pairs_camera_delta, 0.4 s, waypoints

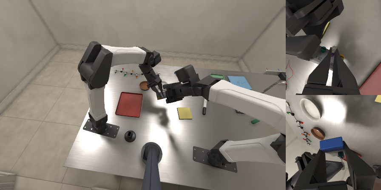R 161 -11 644, -44 13 89, 20 98 -4, 42. L 103 2 618, 51 77 38, -86 49 15, 9. Camera 635, 0 -57 -82

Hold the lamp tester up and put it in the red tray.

R: position x=+0 y=+0 z=+0 grip=-5 | L: position x=+1 y=+1 z=+3 rotation rx=+1.0 ry=+0.8 rz=-0.5 grip=-4
